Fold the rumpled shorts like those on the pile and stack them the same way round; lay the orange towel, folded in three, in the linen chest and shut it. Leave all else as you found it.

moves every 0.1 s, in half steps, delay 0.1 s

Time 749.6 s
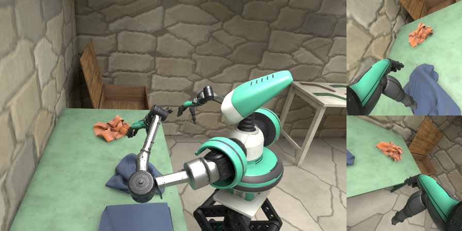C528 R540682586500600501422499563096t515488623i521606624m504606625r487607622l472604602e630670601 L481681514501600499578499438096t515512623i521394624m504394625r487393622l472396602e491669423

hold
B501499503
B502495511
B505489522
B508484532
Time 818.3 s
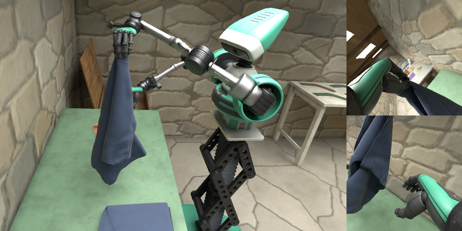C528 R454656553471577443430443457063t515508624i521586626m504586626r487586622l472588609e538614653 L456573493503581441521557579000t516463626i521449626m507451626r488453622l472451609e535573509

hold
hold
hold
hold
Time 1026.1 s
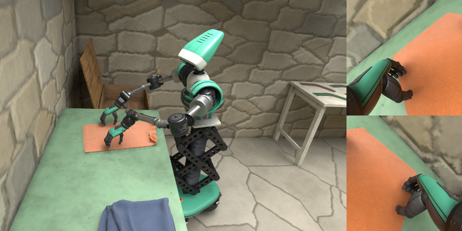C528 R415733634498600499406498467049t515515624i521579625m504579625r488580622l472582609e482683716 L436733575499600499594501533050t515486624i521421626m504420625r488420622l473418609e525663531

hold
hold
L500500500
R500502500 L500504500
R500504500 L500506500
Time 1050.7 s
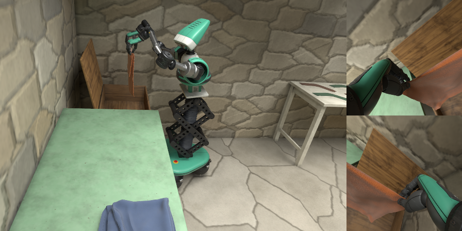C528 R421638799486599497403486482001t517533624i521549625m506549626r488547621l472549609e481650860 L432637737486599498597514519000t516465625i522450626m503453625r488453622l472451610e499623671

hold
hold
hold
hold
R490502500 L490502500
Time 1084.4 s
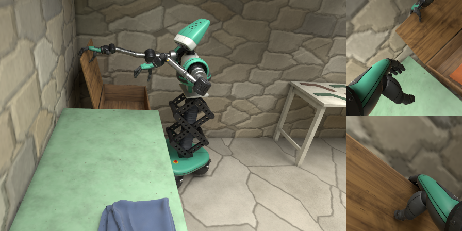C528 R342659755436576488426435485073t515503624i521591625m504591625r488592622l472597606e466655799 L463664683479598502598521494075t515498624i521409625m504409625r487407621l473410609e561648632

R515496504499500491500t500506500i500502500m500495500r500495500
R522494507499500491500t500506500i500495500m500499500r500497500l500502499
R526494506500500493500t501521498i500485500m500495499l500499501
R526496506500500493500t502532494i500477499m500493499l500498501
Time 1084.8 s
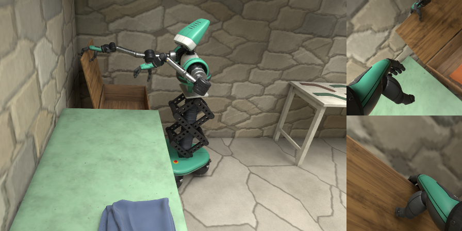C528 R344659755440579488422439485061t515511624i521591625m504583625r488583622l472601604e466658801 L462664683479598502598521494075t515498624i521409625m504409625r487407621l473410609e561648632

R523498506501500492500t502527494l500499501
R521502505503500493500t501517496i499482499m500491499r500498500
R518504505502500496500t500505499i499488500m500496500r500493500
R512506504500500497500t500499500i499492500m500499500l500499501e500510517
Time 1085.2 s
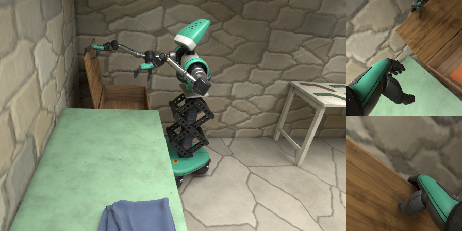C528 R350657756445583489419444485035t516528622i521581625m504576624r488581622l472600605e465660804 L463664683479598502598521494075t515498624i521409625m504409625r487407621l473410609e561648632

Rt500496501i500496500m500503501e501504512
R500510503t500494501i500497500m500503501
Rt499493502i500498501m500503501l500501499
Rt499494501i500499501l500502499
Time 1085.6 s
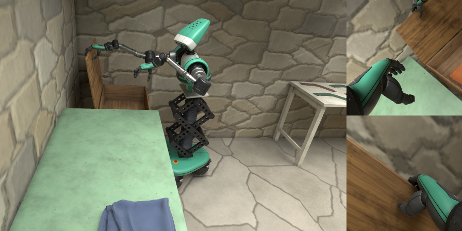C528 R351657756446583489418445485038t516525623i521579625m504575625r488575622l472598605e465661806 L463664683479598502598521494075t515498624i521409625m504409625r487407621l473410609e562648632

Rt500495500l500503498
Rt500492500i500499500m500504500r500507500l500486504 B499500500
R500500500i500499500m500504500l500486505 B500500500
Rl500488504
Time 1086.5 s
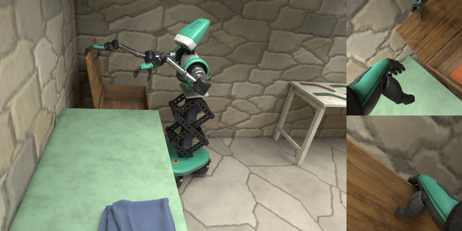C528 R351657756446583490418445484053t515513624i521581626m504581625r488581622l472585609e465660806 L463664683479598502598521494075t515498624i521409625m504409625r487407621l473410609e562648632

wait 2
R501504502
R500500500500500500500l501495501
R500500500
hold
Rl501497501
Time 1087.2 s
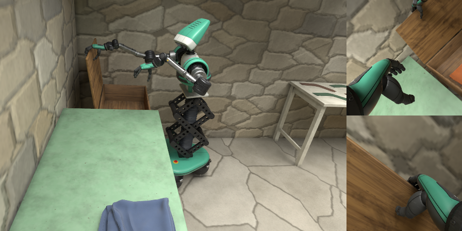C528 R351656756446583490418445484053t515513624i521582626m504581625r488581622l473582609e465660806 L463664683479598502598521494075t515498624i521409625m504409625r487407621l473410609e562648632

Rl500498501
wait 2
Rl501497500 B498500500
B497500500
B495500500
B494500500
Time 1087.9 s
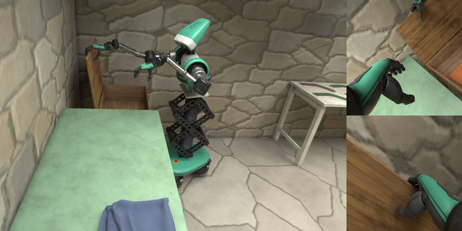C528 R351656757446583490418445483053t515513624i521582626m504581625r488581622l472584609e466660806 L463664683479598502598521494075t515498624i521409625m504409625r487407621l473410609e562648632

Rl501498500 B492500500
B492500500
B491500500
Rl500497501 B490500500
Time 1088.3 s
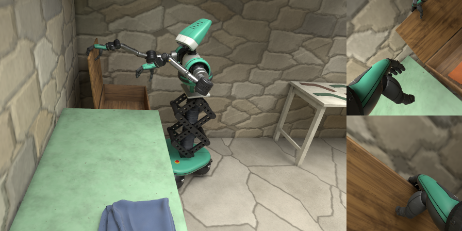C528 R355656757446583490418445484053t515513624i521582626m504581625r488581622l473584609e469660807 L466664684479598502598521494075t515498624i521409625m504409625r487407621l473410609e565648632

B489500500
B490500500
B490500500
Rl500496501 B491500500
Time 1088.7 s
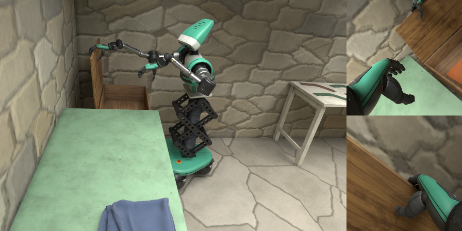C528 R359656758445583490418444483053t515513624i521582626m504581625r488581622l473585609e473660807 L471664685479598502598521494075t515498624i521409625m504409625r487407621l473410609e570648633

Rl500496501 B491500500
Rl500496501 B492500500
B493500500
B495500500
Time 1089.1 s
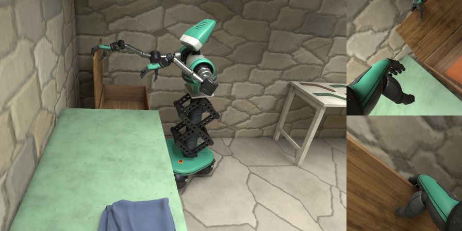C528 R363656759446583490418445484053t515513624i521582626m504581625r488581622l473583610e477660808 L475664685479598502598521494075t515498624i521409625m504409625r487407621l473410609e573648634

Rl500499500 B496500500
hold
B499500500
Rl500501500 B499500500
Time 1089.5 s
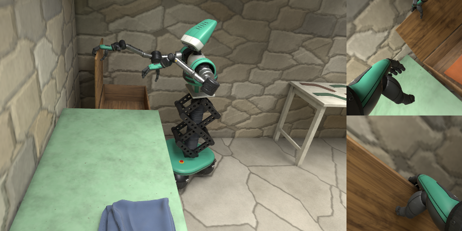C528 R365657759446583490418445484053t515513624i521582626m504581625r488581622l473582610e479660809 L476664686479598502598521494075t515498624i521409625m504409625r487407621l473410609e575648634

B497500500
B496500500
B494500500
Rl499500500 B493500500
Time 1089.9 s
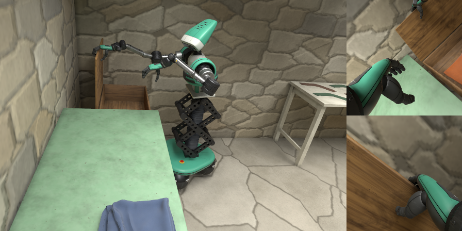C528 R365657759446583490418445484053t515513624i521582626m504581625r488581622l473584610e480660809 L477664686479598502598521494075t515498624i521409625m504409625r487407621l473410609e576648635

B492500500
B491500500
B490500500
B490500500
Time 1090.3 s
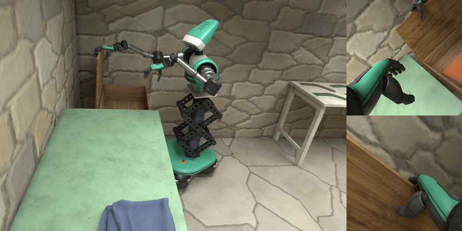C528 R369657760446583490418445484053t515513624i521582626m504581625r488581622l472584609e484660810 L481664686479598502598521494075t515498624i521409625m504409625r487407621l473410609e581648635

B490500500
Rl500499499 B490500500
B490500500
B491500500
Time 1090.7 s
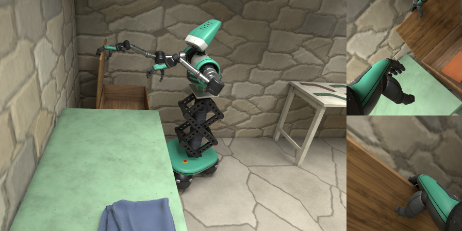C528 R373657761446583490418445484053t515513624i521582626m504581625r488581622l472583609e488660810 L485664687479598502598521494075t515498624i521409625m504409625r487407621l473410609e584648636

Rl500501500 B492500500
Rl500501501 B493500500
B494500500
B495500500
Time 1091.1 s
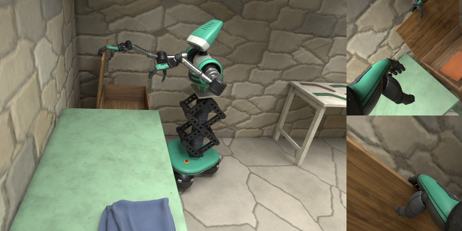C528 R377657761446583490418445484053t515513624i521582626m504581625r488581622l472584609e492660811 L489664688479598502598521494075t515498624i521409625m504409625r487407621l473410609e588648637

hold
B499500500
hold
B499500500
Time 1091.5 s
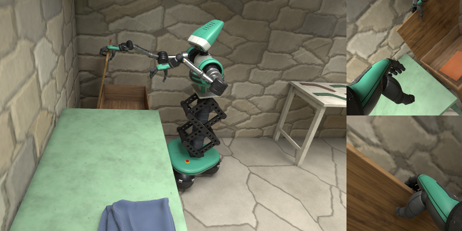C528 R379657762446583490418445484056t515510624i521582626m504581625r488581622l472584609e493660811 L490663688479598502598521494075t515498624i521409625m504409625r487407621l473410609e589648637

Rt500503500
B499500501
Rt500504500 B498500501
B497500500
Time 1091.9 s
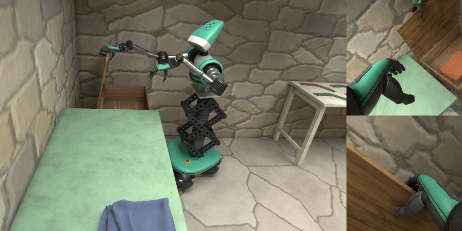C528 R379657762446583490418445484056t515511624i521582626m504581625r488581622l472584609e493660811 L490664688479598502598521494075t515498624i521409625m504409625r487407621l473410609e589648637

hold
Rt501503500 B498500500
B497500500
B496500500
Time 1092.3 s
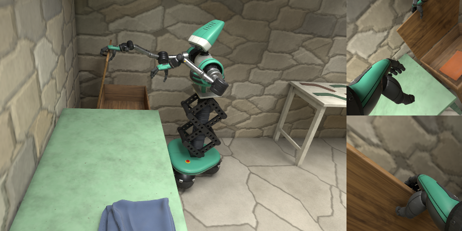C528 R380657762446583490418445484054t515512624i521582626m504581625r488581622l472584609e494660811 L491664688479598502598521494075t515498624i521409625m504409625r487407621l473410609e590648637

B496500500
B496500500
B496500500
B495500500
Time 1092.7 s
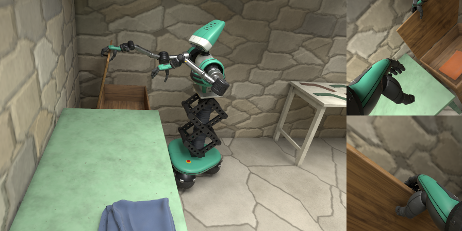C528 R382657762446583490418445484054t515512624i521582626m504581625r488581622l472584609e496660812 L493664689479598502598521494075t515498624i521409625m504409625r487407621l473410609e592648638

B495500500
B495500500
B495500500
B495500500
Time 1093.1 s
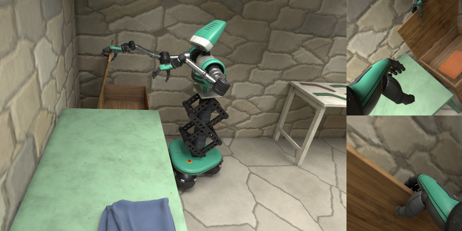C528 R383657762446583490418445484054t515512624i521582626m504581625r488581622l472584609e498660812 L495664689479598502598521494075t515498624i521409625m504409625r487407621l473410609e594648638

B495500500
B495500500
B494500500
B494500500
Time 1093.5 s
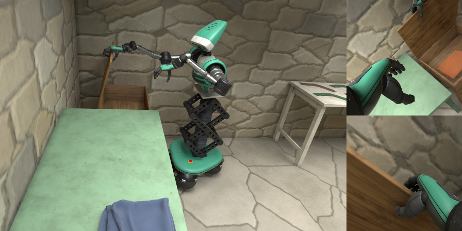C528 R385657763446583490418445484054t515512624i521582626m504581625r488581622l472584609e500660812 L497664689479598502598521494075t515498624i521409625m504409625r487407621l473410609e596648638

B494500500
B495500500
B495500500
B495500500
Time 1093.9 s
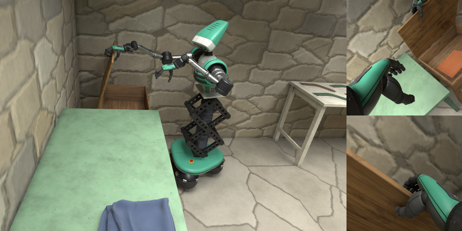C528 R388657763446583490418445484055t515511624i521582626m504581625r488581622l472584609e502660813 L500664690479598502598521494075t515498624i521409625m504409625r487407621l473410609e599648639

Rt500504500 B495500500
Rt500505500 B495500500
B495500500
B496500500
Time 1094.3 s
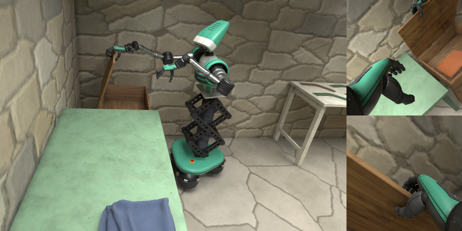C528 R390657764446583490418445484055t515511624i521582626m504581625r488581622l472584609e504660813 L502664690479598502598521494075t515498624i521409625m504409625r487407621l473410609e601648639

Rt500506500 B496500500
B496500500
B496500500
B497500500
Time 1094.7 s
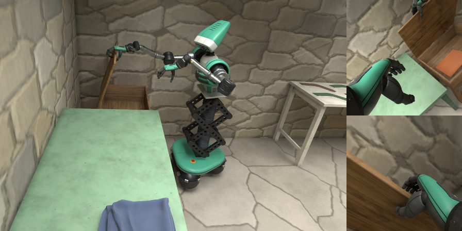C528 R392657764446583490418445484055t515512625i521582626m504581625r488581622l472584609e506660814 L503664691479598502598521494075t515498624i521409625m504409625r487407621l473410609e603648640

B497500500
Rt499506500 B497500500
hold
B498500500
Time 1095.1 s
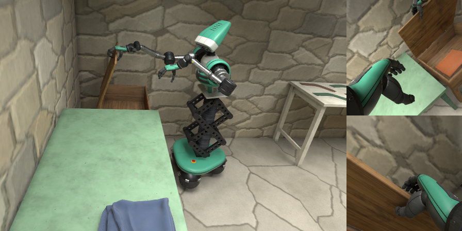C528 R393657764446583490418445484055t515512625i521582626m504581625r488581622l472584609e508660814 L505664691479598502598521494075t515498624i521409625m504409625r487407621l473410609e604648640

hold
Rt500506499
Rt500506499
B499500500
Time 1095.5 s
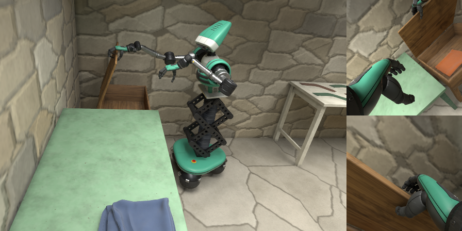C528 R394657764446583490418445484054t515512625i521582626m504581625r488581622l472584609e508660814 L506664691479598502598521494075t515498624i521409625m504409625r487407621l473410609e604648640

B493500500
B485500500
B482500500
B488500500
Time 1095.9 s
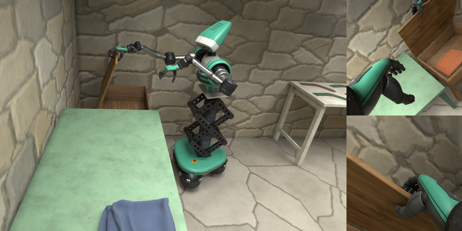C528 R396658765446584490418445484052t515514624i521582626m504581625r488581622l472584609e511660815 L507664691480598502598520494075t515498624i521409625m504409625r487407621l473410609e607648641

hold
hold
hold
hold
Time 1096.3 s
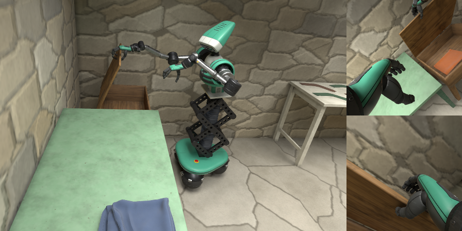C528 R400657765446583490418445484056t514510624i521582626m504581625r488581622l472584609e514661815 L511664692479598502598521494075t515498624i521409625m504409625r487407621l473410609e610648641

Rt501508500
hold
Rt501508500
hold
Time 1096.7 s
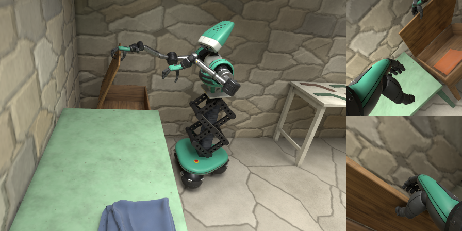C528 R400657766446583490418445484055t515511624i521582626m504581625r488581622l472584609e514660815 L512663692479598502598521494075t515498624i521409625m504409625r487407621l473410609e610648641

hold
R511504502500500503500
R523510506499500506500
R535518508497500507500
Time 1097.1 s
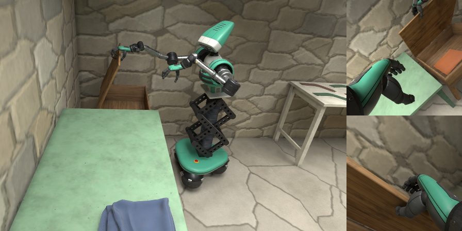C528 R401657766445583489419444484054t515513625i521582626m504581625r488581622l472584609e514662816 L511664692479598502598521494075t515498624i521409625m504409625r487407621l473410609e610648641

R544520511497500510500
R550524512497500510500
R550528512499500508500
R547528511499500508500
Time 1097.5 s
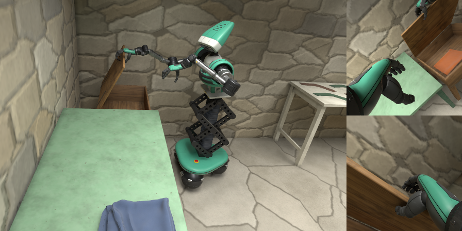C528 R410661767440579488423439485053t516513625i521582626m504581625r488581622l472584609e517675825 L511664692479598502598521494075t515498624i521409625m504409625r487407621l473410609e610648641

R546530509499500508500
R544532511499500508500t499507499
R542532512499500508500
R542534512497500510500
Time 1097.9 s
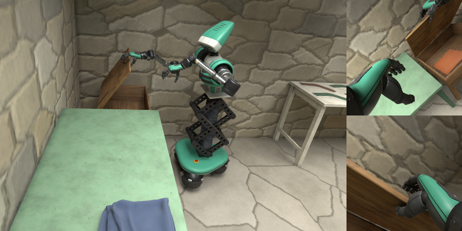C528 R420667769435575487427434486055t516512625i521582626m504581625r488581622l472584609e523686833 L511664692479598502598521494075t515498624i521409625m504409625r487407621l473410609e610648641

R542534512497500510500t498508499e534538535
R540536511499500508500t498509499
R540536511500500510500
R538538512500500510500t497512500
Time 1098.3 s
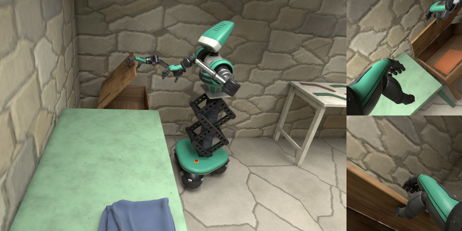C528 R431676771430569485432428487057t516509624i521582626m504581625r488581622l472584609e533697841 L511664692479598502598521494075t515498624i521409625m504409625r487407621l473410609e610648641

R535538512499500508500
R535538512499500508500t497513500
R534540510498502511500t497514499
R532540511498502511500t496515499
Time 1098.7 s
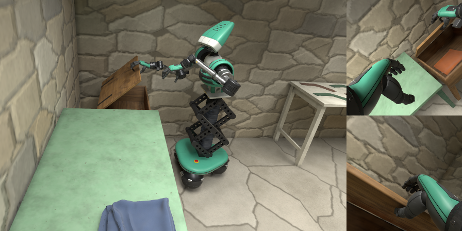C528 R438683772426565485436424487058t516508625i521582626m504581625r488581622l472584609e540702844 L511664692479598502598521494075t515498624i521409625m504409625r487407621l473410609e610648641

R531540513500500510500t496516499
R528540512500500510500t496517499e543520516
R530542511498500511500e545520512
R527542510498500511500t496517498
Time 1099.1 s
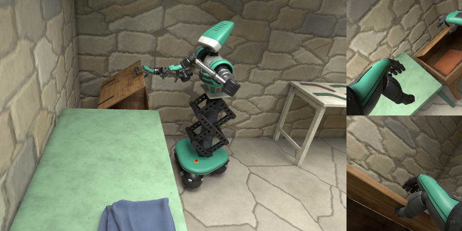C528 R446692774422560484441420488057t516509625i521582626m504581625r488581622l472584609e551709847 L511664692479598502598521494075t515498624i521409625m504409625r487407621l473410609e610648641

R527544510499502508500t496517498
R524542510499502508500
R524542510498502511500t496516498
R522544511498502511500
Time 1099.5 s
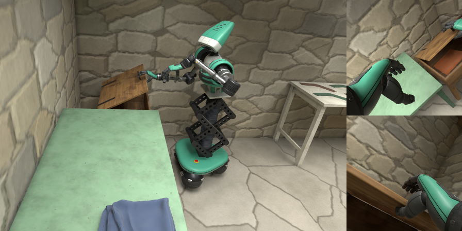C528 R452703775418555483446416490055t515512625i521582626m504581625r488581622l472584609e562714848 L511664692479598502598521494075t515498624i521409625m504409625r487407621l473410609e610648641

R521546509500500510500e543514495
R520544511500500510500e536510499
R519546509498502511500e530508498
R519546509498502511500e523504501
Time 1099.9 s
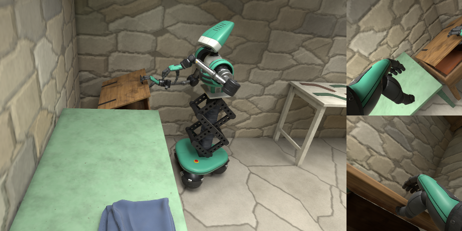C528 R457713776414549483452413490053t515513624i521582626m504581625r488581622l472584609e572718846 L511664692479598502598521494075t515498624i521409625m504409625r487407621l473410609e610648641

R517546507499500508500
R516546509499500508500
R516546509498500511500
R513546508498500511500
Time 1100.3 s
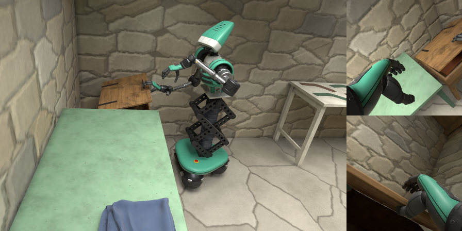C528 R462725777411543482458410492052t515514624i521582626m504581625r488581622l472584609e575718847 L511664692479598502598521494075t515498624i521409625m504409625r487407621l473410609e610648641

R512544506500500510500t497512498
R509534506499502508500t497511499
R506522505499500506500
R503506505500500503500t498509499
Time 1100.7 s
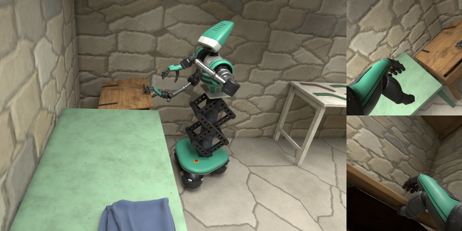C528 R464736778408535482465407493051t514515624i521582626m504581625r488581622l472584609e573717847 L511664692479598502598521494075t515498624i521409625m504409625r487407621l473410609e610648641

hold
Rt498508499
Rt498508499
Rt498507499
R501492504t499507500
R503496505500500500500t499507500
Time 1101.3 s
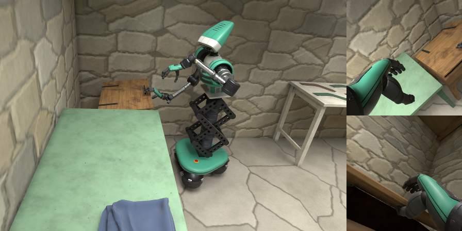C528 R465738778408534482467406493052t514514624i521582626m504581625r488581622l472584609e572717847 L511664692479598502598521494075t515498624i521409625m504409625r487407621l473410609e610648641

R509498506t499507500
R512500506501500502500
R513504505
R512506504500500500500t499508500
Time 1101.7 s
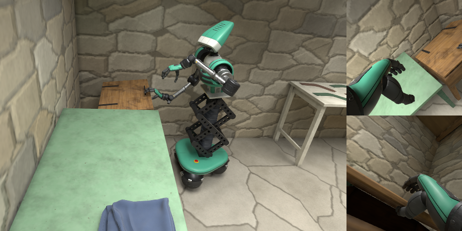C528 R466739779407533482468405493053t514513624i521582626m504581625r488581622l472584609e573717847 L511664692479598502598521494075t515498624i521409625m504409625r487407621l473410609e610648641

R512508504t500508500
R514508502
R514510502
R513508501
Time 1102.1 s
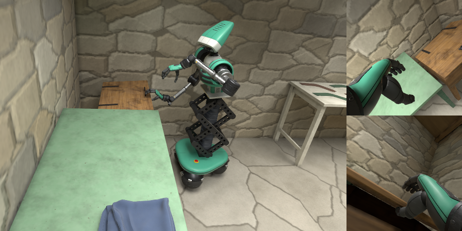C528 R468742780407532482469405494055t514511625i521582626m504581625r488581622l472584609e573717848 L511664692479598502598521494075t515498624i521409625m504409625r487407621l473410609e610648641

R511506502
R508502501t501511499
R506500501
Rt501513499
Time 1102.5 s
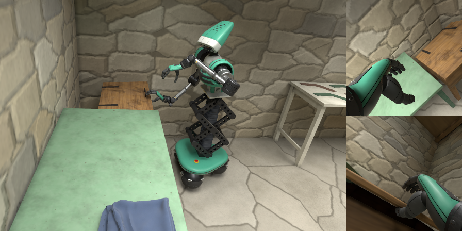C528 R470744780407532481469405494057t514509625i521582626m504581625r488581622l472584609e574717848 L511664692479598502598521494075t515498624i521409625m504409625r487407621l473410609e610648641

hold
Rt501515499
Rt501516499
R503496500t501517499
R504498499
R503500498t502518499
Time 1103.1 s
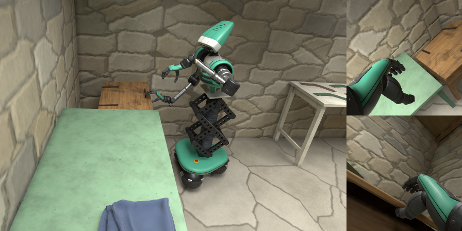C528 R470745780407532481469405493057t514509624i521582626m504581625r488581622l472584609e574717848 L511664692479598502598521494075t515498624i521409625m504409625r487407621l473410609e610648641

R503500498
R504500499t502517499
R504500499t502517498
R503500498
